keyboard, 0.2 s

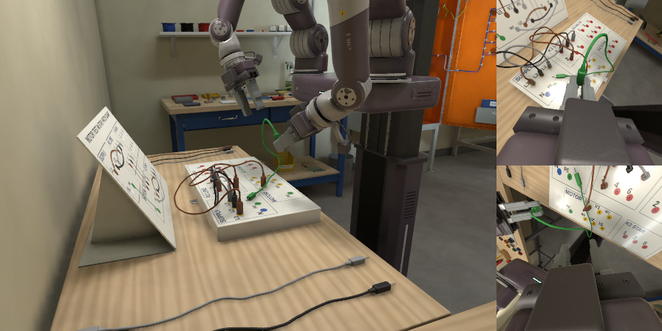R 10 133 926, 37 90 -24, -68 44 59, 40. L 78 202 780, -54 62 57, 69 -6 72, 12. Base. Camera 1210, -1 31 95, 100 3 0

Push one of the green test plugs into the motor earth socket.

R> a3 r6 s4 k5 e1 l3 L> a20 r6 w40 i1 q3 j2 x11
